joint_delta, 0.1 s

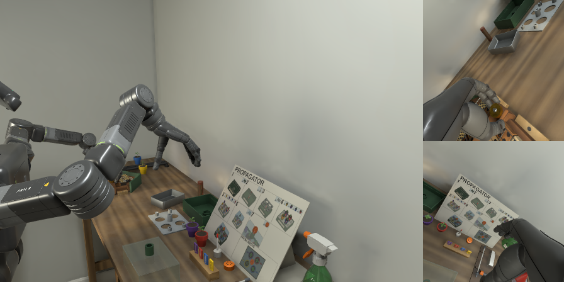R joints 108 34 -70 91 -104 96 -132, 524 -141 383, 0 0 -100, 100 9 0, 96, tips 15 -12 123, 21 106 124, 4 106 125, -13 107 122, -28 104 102. L joints 60 103 -78 84 127 -43 -47, 334 627 83, -1 0 -100, -98 21 1, 32, tips 16 -24 124, 24 -71 126, 6 -69 126, -9 -41 58, -22 -41 52. Torso joints 310. Base. Camera 343 -1152 713, 27 93 -25, 96 -28 -1

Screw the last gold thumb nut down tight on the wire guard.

R500499500500500500500500t500500500 L412535549584347616806506t499503500i500498500m500495499r499501505l501502506 B500500500
